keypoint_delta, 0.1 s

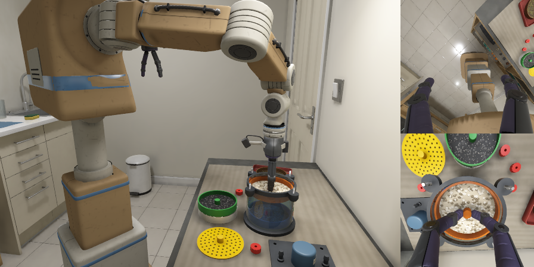R 201 334 672, 0 100 1, 25 0 97, 12, tips 0 -15 146, 0 14 146. L -215 23 1125, 0 100 0, 65 0 -76, 126, tips 0 75 146, 0 -74 147. Base. Camera 467, 0 25 97, 100 2 0

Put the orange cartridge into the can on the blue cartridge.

R500532500503499513497499489t500510495i500484493 L500500500 B500500500
